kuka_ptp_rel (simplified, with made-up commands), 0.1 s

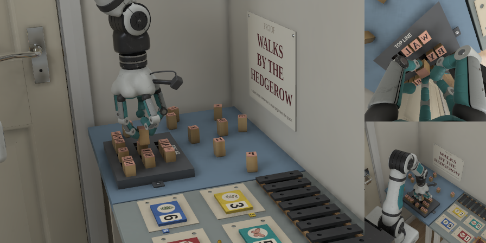R joints -13 21 126 0 34 -159, 465 95 83, -1 0 -100, -99 13 1, 16, tips 0 -24 146, 26 -9 108, 7 9 146, -7 9 146, -26 -8 108. Torso joints 670. Camera 107 -1126 559, 33 88 -34, 93 -37 -6

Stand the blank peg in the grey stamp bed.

PTP_REL {A1 0.01, A2 0.56, A3 0.18, A4 0.22, A5 -0.97, A6 -0.20}
GRIP(1.1)
